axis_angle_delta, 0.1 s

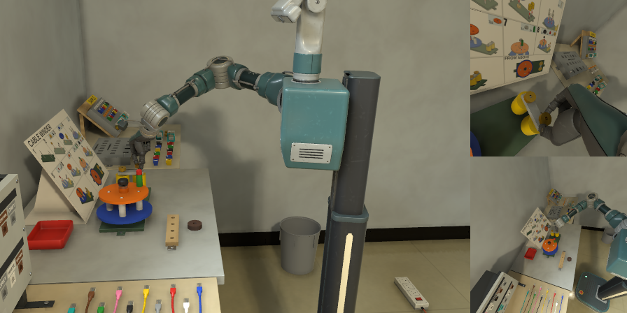R 592 -202 937, 0 1 -100, 68 -73 -1, 10, tips 15 28 124, 15 62 126, 7 45 62, -10 43 56, -22 42 51. Base. Camera 134 1171 1456, 8 -94 -32, -99 -10 3

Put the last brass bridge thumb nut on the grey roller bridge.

position: 0.0 0.0 -0.7; rotation: -0.82 0.52 -0.24 0.2; gripper: 0.0; thumb: 0.1 1.5 -0.4; index: 0.2 -1.4 -0.4; middle: 0.0 -0.1 0.0; ring: 0.0 -0.1 0.0; little: 0.0 0.0 0.0
base: 0.0 0.0 0.0
